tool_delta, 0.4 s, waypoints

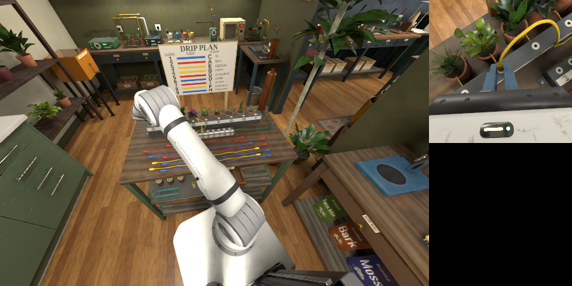R -328 614 724, 23 76 61, 93 1 -36, 12. Base. Head -26 49. Camera 719, 0 75 66, 100 0 0

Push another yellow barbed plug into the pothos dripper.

R495500507500499499488 B500500500
